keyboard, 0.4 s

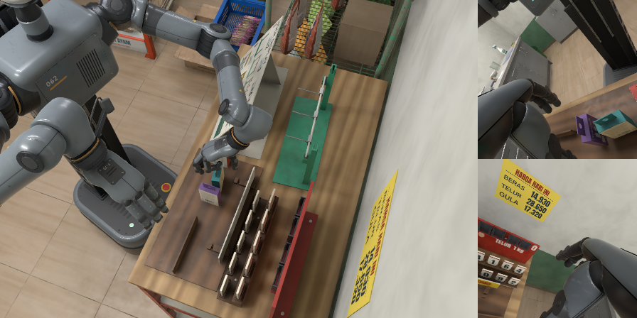R -220 799 346, 0 100 0, 79 0 -61, 96, tips 17 -13 122, 29 106 123, 6 107 125, -18 107 121. L -82 1104 569, 0 98 -20, 100 1 4, 78, tips 16 1 124, 28 -94 125, 6 -94 125, -13 -40 67. Camera 1323, -2 88 47, 100 2 0

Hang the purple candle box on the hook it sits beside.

L> a30 f50 s12 k3 e20 x1
